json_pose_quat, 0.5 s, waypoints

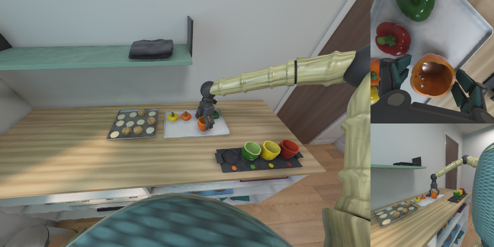R 701 0 880, 0 -1 -100, -82 -57 0, 97. Base. Head 11 45. Camera 130 15 1437, 69 13 -71, 19 -98 0
{"arm": {"position": [0.701, 0.000, 0.880], "rotation": [0.003, 0.885, -0.466, 0.003], "gripper": 0.097}, "base": [0.000, 0.000, 0.000], "head": [0.188, 0.793]}

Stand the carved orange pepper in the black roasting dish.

{"arm": {"position": [0.701, 0.000, 0.879], "rotation": [0.002, 0.885, -0.466, 0.003], "gripper": 0.070}}
